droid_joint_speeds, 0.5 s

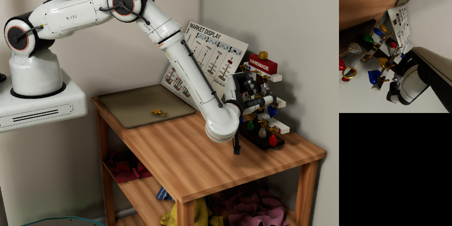R joints 47 65 82 -47 -111 -26, 721 -303 201, 99 0 12, 0 100 -2, 22, tips 24 36 155, 24 97 156, 8 62 105, -14 58 92, -31 55 84. Torso joints 567. Camera -146 -1335 726, 41 81 -42, 89 -45 -1

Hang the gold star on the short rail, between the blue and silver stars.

[0.07, -0.11, 0.17, -0.16, 0.02, -0.02, 0.85, -0.002, 0.002, 0.000, 0.000, -0.002, 0.000, 0.000, 0.000, 0.000, 0.000, 0.000, 0.000, 0.000, 0.000, 0.000, 0.000]
